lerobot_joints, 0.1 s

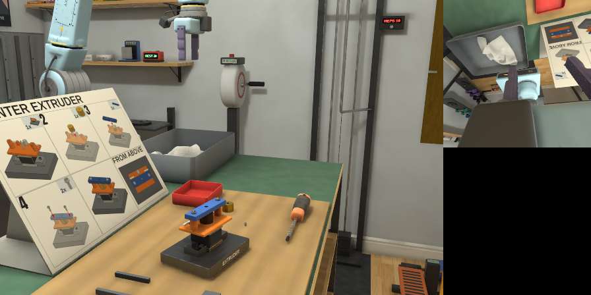R joints 8 10 8 105 -23 76 -22, 477 -6 345, 0 -1 -100, 2 -100 1, 72. Torso joints 576. Base. Camera 908 -1017 361, -32 92 -23, 94 33 0
{"j1.pos": 7.8, "j2.pos": 10.0, "j3.pos": 8.3, "j4.pos": 105.3, "j5.pos": -23.4, "j6.pos": 76.3, "j7.pos": -21.6, "grip.pos": 100, "t1.pos": 576.2, "forward.pos": 0.0, "left.pos": 0.0, "turn_left.pos": 0.0}

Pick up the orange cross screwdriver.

{"j1.pos": 8.4, "j2.pos": 14.4, "j3.pos": 8.6, "j4.pos": 103.6, "j5.pos": -24.4, "j6.pos": 73.2, "j7.pos": -26.9, "grip.pos": 94, "t1.pos": 576.1, "forward.pos": 0.0, "left.pos": 0.0, "turn_left.pos": 0.0}
